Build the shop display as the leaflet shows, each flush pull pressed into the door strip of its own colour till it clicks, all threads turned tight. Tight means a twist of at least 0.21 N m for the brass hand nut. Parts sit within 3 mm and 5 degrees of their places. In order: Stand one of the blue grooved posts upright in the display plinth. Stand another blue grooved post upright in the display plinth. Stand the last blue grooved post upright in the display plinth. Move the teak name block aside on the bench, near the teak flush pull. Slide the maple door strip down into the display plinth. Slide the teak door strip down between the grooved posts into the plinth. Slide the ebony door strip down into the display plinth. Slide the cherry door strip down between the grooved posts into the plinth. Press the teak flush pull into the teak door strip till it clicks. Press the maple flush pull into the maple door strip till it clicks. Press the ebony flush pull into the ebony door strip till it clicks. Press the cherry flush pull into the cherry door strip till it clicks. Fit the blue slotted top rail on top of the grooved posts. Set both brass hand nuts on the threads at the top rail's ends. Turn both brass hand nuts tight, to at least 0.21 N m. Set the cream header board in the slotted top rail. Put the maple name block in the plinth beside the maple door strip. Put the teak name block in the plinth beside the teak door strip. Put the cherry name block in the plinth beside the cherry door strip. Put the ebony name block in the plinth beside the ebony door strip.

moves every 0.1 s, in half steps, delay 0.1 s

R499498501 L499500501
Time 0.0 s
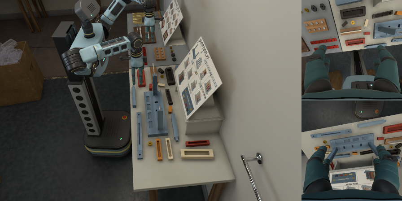C547 R473710496500600500507500600112t519434631i519566631m481566631r481434631e403659465 L490703589500600500493500400112t519566631i519434631m481434631r481566631e449662653

R499494501 L499494501
R499484501e503484500 L497484503e501486499
R496468502e503468500 L496468502e500470500
R496452502e501452501 L496452502e500454500
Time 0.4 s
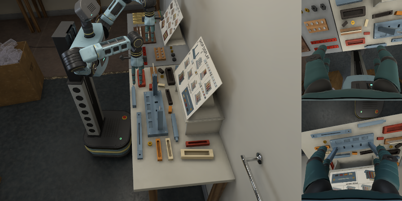C547 R473707496500600500507500600112t519434631i519566631m481566631r481434631e403657465 L490701589500600500493500400112t519566631i519434631m481434631r481566631e449660653

R496438502e502446504 L496438502e500448497
R499436501e502444504 L499436501e501446496
R499440501e503446503 L499442501e501446496
R499448501e503448500 L499448501e501448499
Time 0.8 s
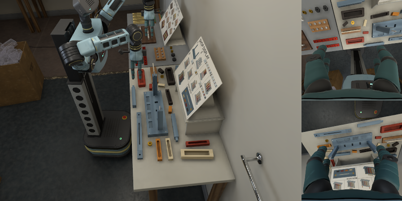C547 R473696496500600500507500600112t519434631i519566631m481566631r481434631e402647466 L490689589500600500493500400112t519566631i519434631m481434631r481566631e449651652

R499448501e503448500 L499448501e501448499
R497448503e503448500 L497448500e501448499
R496448502e501448501 L496448502e501448499
R496448502e501448501 L496448502e501450499
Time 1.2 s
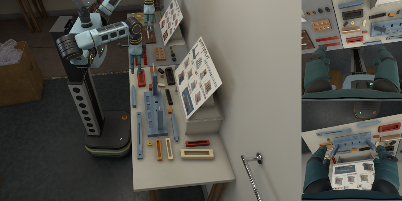C547 R473688496500600500507500600112t519434631i519566631m481566631r481434631e403638466 L490682589500600500493500400112t519566631i519434631m481434631r481566631e449642652

R497448500e501448501 L497448503e501450499
R499452501e503450500 L499452501e503452500
R499462501e503452497 L499462501e503454503
R497478503
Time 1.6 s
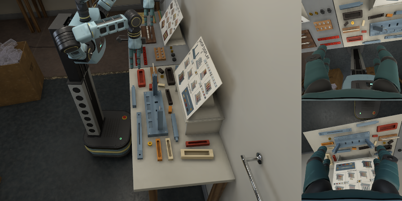C547 R473680496500600500507500600112t519434631i519566631m481566631r481434631e402630466 L490673589500600500493500400112t519566631i519434631m481434631r481566631e449633652

hold
L497498503
hold
hold
hold
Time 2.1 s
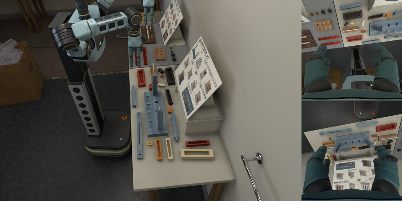C547 R473679496500600500507500600112t519434631i519566631m481566631r481434631e402628465 L490672589500600500493500400112t519566631i519434631m481434631r481566631e449632653

L497498500
L494502492492502503500
L487510476480502509500
L476516455462504516500e509520520
L466516431444502524500e512528528
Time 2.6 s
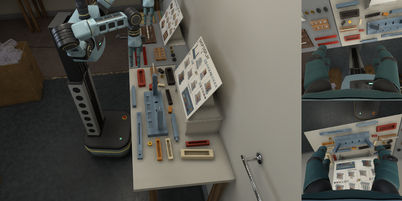C547 R473679496500600500507500600112t519434631i519566631m481566631r481434631e402628465 L488674585496599490492490401112t519566631i519434631m481434631r481566631e450633654

L457506412424498533500e514538538
L451486398409490543500e517552549
L455458393396480550500e515564556
L472424402385466559500e511574563
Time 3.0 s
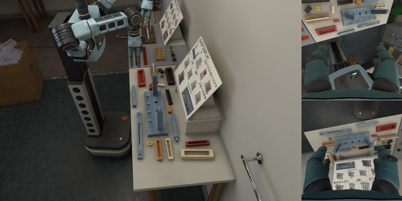C547 R473679496500600500507500600112t519434631i519566631m481566631r481434631e402628465 L481672567477580445503444417112t519566631i519434631m481434631r481566631e453641661

L504396424381448569500e503582569
L547380459383430579500e493588574
L596386504392414590500e483592575
L641420552405400600500e473594574
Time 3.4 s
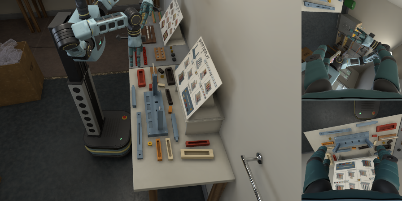C547 R473679496500600500507500600112t519434631i519566631m481566631r481434631e402628465 L486652556485517402554419478112t519566631i519434631m481434631r481566631e452654673

L670478597423392609500e463590570
L675550632443388617500
L653624655464390624500e445576561
L610684666484398629500e436568558
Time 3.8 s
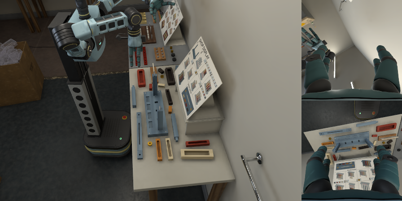C547 R473679497500600500507500600112t519434631i519566631m481566631r481434631e402628465 L516655575549490413583474549112t519566631i519434631m481434631r481566631e444668684

L553726670500410630500e430558552
L498746670511424630500e427548547
L450742662518438626500e423534537
L408716642524454617500e430524530
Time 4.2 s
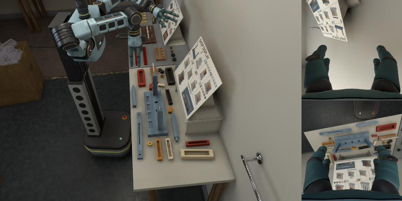C547 R473679497500600500507500600112t519434631i519566631m481566631r481434631e402628465 L522695605573541445548525584112t519566631i519434631m481434631r481566631e431677693

L384678616523470606500e438514521
L375638588520484592500
L384598563516492573500
L406564543511496555500
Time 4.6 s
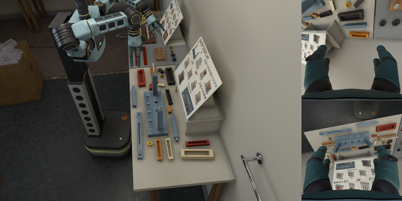C547 R473679497500600500507500600112t519434631i519566631m481566631r481434631e403628465 L502723623546580461519534592112t519566631i519434631m481434631r481566631e420679697

L440534525508498535500
L469516512
hold
hold
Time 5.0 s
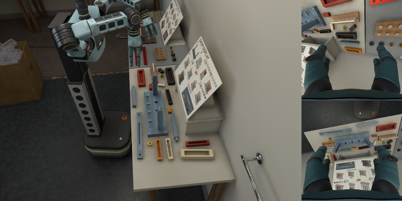C547 R473679497500600500507500600112t519434631i519566631m481566631r481434631e403628466 L494728626534587464513534593112t519566631i519434631m481434631r481566631e418679697

hold
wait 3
L496498499
hold
hold
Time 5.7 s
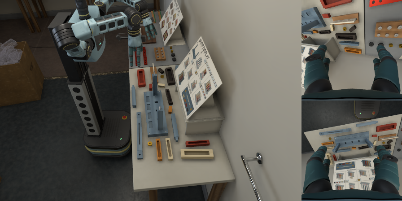C547 R473679497500600500507500600112t519434631i519566631m481566631r481434631e403628466 L493728626533587464513534593112t519566631i519434631m481434631r481566631e418679697

L497498500
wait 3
R500500500503498497500
R504504501508492494500e497506494
R511508503517486491500e491510489
R518514504527478484500e487518482
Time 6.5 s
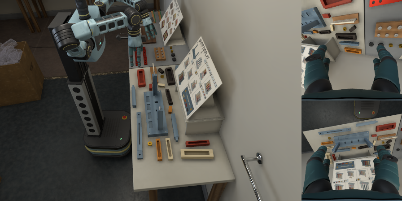C547 R473679497502600503505497600112t519434631i519566631m481566631r481434631e402629465 L493727626533587464513534593112t519566631i519434631m481434631r481566631e418679697

R527516506536470477500e480526472
R536516509543462464500e474536464
R545512510548458452500e472546460
R555508512551458438500e468556455
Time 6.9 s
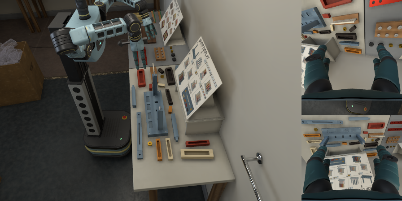C547 R479682499514596526484477596112t519434631i519566631m481566631r481434631e398635459 L493727626533587464513534593112t519566631i519434631m481434631r481566631e418678697

R565502510549460425500e471568453
R574496504546466411500e472578451
R582492495540474400500e476588452
R586492485530488393500e481596457
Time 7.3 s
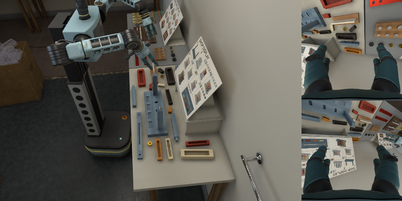C547 R491682501541571558449465579112t519434631i519566631m481566631r481434631e394647451 L493727626533587464513534593112t519566631i519434631m481434631r481566631e418678697

R591498474520504392500e491604461
R588510466508520397500e498606468
R585528460492534407500e511612474
R577552460477546423500e519608483
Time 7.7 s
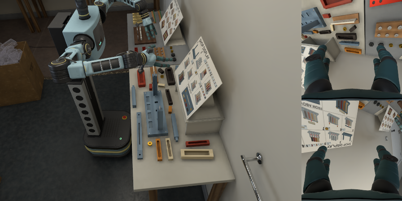C547 R508681497573527563436493577112t519434631i519566631m481566631r481434631e393665445 L493727626533587464513534593112t519566631i519434631m481434631r481566631e418678697

R569574466461550440500
R555596478445552462500
R541612489433548477500
R524622504422540495500
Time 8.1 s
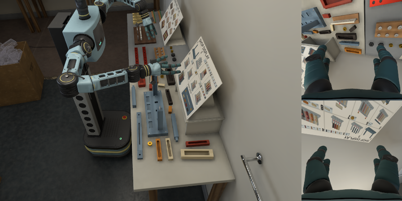C547 R521693490593509536463532588112t519434631i519566631m481566631r481434631e399682444 L493727626533587464513534593112t519566631i519434631m481434631r481566631e418678697

R512626514415530507500e547562512
R499622524411520517500e550550514
R489614531410510525500e551540516
R481606534412502529500
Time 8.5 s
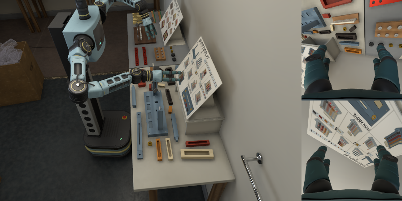C547 R523715492597523511475570567112t519434631i519566631m481566631r481434631e407692446 L493727626533587464513534593112t519566631i519434631m481434631r481566631e418678697

R475594534417496531500
R471582533424492533500
R470568529433488530500
R471554525444486527500
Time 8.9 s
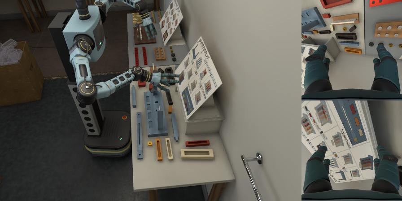C547 R519732497591542497460588526112t519434631i519566631m481566631r481434631e414697449 L493727626533587464513534593112t519566631i519434631m481434631r481566631e418678697

R476542519454488522500
R481530515466490518500
R486518509479494510500e519498507
R492508503490496507500e509498503
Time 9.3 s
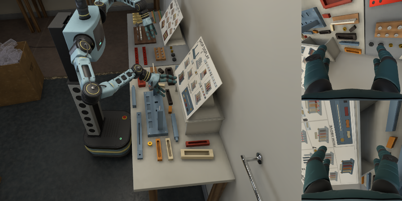C547 R515739500585551490448586499112t519434631i519566631m481566631r481434631e417698451 L493727626533587464513534593112t519566631i519434631m481434631r481566631e418678697

Re504498501
R497500500
hold
hold
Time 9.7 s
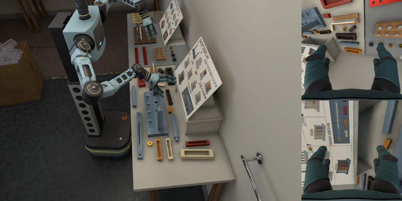C547 R515740501584553490446584496112t519434631i519566631m481566631r481434631e417698451 L493727626533587464513534593112t519566631i519434631m481434631r481566631e418678697

hold
hold
R496498499
hold
hold
R497498500
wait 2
R480510509504504507500t500511500i500489500m500489500r500511500 L485504513507500507500
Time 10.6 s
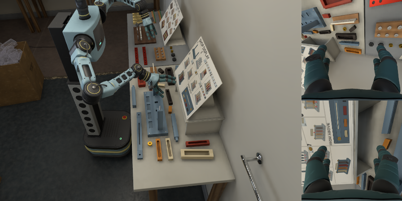C547 R515740501584553490446584496112t519434631i519566631m481566631r481434631e417698451 L493727626533587464513534593112t519566631i519434631m481434631r481566631e418678697

R459524516509508520500t500512500i500488500m500488500r500512500 L471510530516500515500
R430542530515512534500t500511500i500489500m500489500r500511500 L452518551527500526500
R409554540518516548500t500511499i500490499m500490499r500510499 L439522566537500533500
R392566549520518558500t500511500i500489500m500489500r500511500 L434524572542500537500
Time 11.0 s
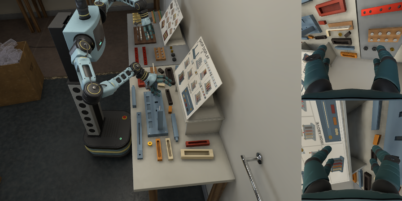C547 R505746505574567490434575506090t519448631i519553631m481553631r481447631e417699451 L487730633522594476509523597112t519566631i519434631m481434631r481566631e417678698

R382572553520518563500t500511500i500489500m500489500r500511500 L435522571542500537500
R377572556517514566500t500512500i500488500m500488500r500512500 L445520558535500533500
R374570559514510569500t500512500i500489500m500489500r500511500 L457514545527502526500
R376566566509496566500t500512500i500489500m500489500r500511500 L472508526517502517500
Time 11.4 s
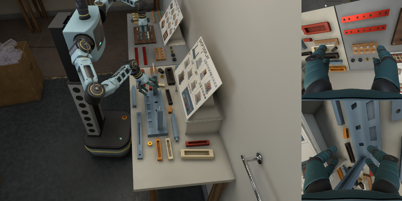C547 R481761516539592493410539520059t519464631i519539631m481539631r481461631e420703454 L476734645502600497507503600112t519566631i519434631m481434631r481566631e417678698

R378564572507484562500t500505500i500490500m500490500r500510500e530532529
R391556576504470554500t500504500i500495500m500495500r500505500
R405548573502464547500t500501500i500499500m500499500r500501500
R426536562502464535500t500509498i500490498m500490498r500510498
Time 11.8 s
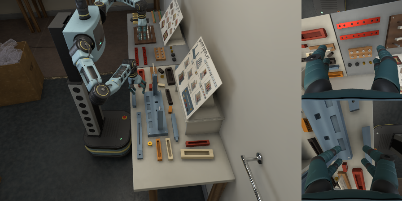C547 R464769527513599498401513507048t519469631i519533631m481533631r481467631e425709459 L475734646500600499507501600112t519566631i519434631m481434631r481566631e418679697

R444526546502472527500t500501500i500498500m500498500r500502500
R467514529503482517500t500508498i500487497m500487497r500513497
Rt500497501i500502501m500502501r500498501
hold
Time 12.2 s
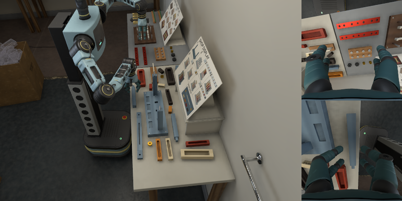C547 R457773533500600500400500494036t519474630i519526630m481526630r481475630e428712463 L475735646500600500507500600112t519566631i519434631m481434631r481566631e418679697

Rt500495501
Ri500503500m500503500r500497500
R499500499
hold
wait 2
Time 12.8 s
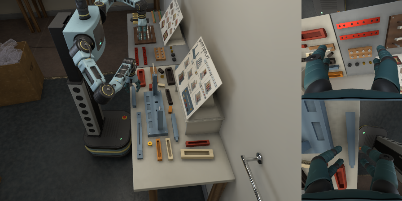C547 R457773533500600500400500494044t519470631i519530631m481530631r481470631e428712463 L475734646500600500507500600112t519566631i519434631m481434631r481566631e418679697

hold
R499512499
R497528497500498500500
R497546497
R497558497
R499560499501498499500
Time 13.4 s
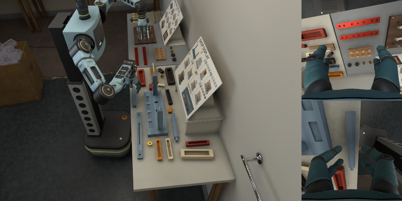C547 R457778533500600500400500493044t519470631i519530631m481530631r481470631e427714463 L475734646500600500507500600112t519566631i519434631m481434631r481566631e418679697

R497556500
R497544500
R497532500
R499518499
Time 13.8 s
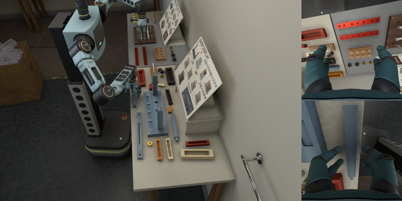C547 R457788533500600500400500492044t519470631i519530631m481530631r481470631e426717465 L475734646500600500507500600112t519566631i519434631m481434631r481566631e418679697

R499508499
hold
Rt500506500i500494500m500494500r500506500
Rt500512500i500488500m500488500r500512500
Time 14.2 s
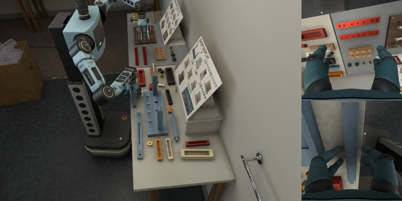C547 R457789533500600500400500492044t519470631i519530631m481530631r481470631e426717465 L475735646500600500507500600112t519566631i519434631m481434631r481566631e418679697

Rt500512500m500488500r500512500
Rt500511500i500488500m500488500r500512500
Rt500504498i500494498m500494498r500506498
Rt500510496i500485494m500485494r500515494
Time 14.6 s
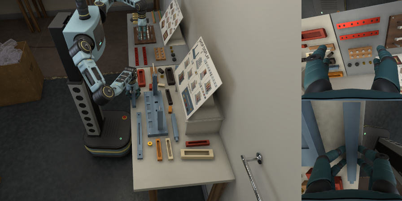C547 R457789533500600500400500492020t519483631i519518631m481518631r481482631e426717465 L475735646500600500507500600112t519566631i519434631m481434631r481566631e418679697

Rt500515493i500477489m500478489r500522489
Ri500477489m500477489r500523489
Ri500478490
hold
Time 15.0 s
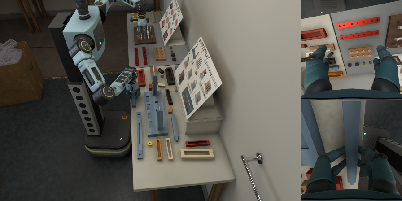C547 R457789533500600500400500492014t519485630i519515630m481515630r481485630e426717465 L475735646500600500507500600112t519566631i519434631m481434631r481566631e418679697

Rm500479491
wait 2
R499478499
R499458499
R499438499
R497432500
R496430507501494499500
